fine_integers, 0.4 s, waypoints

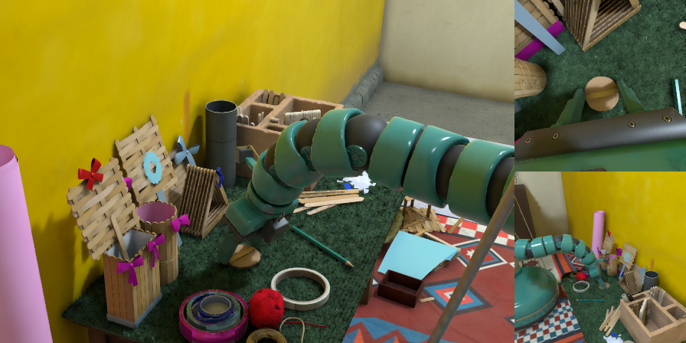R 662 24 18, 40 16 -90, 38 -93 0, 57. Camera -193 364 659, 81 -34 -48, -38 -93 3
66235,2419,1815,-29274,-5702,-6686,5654

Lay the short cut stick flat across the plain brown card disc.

66222,2437,1759,-29282,-5707,-6702,6954
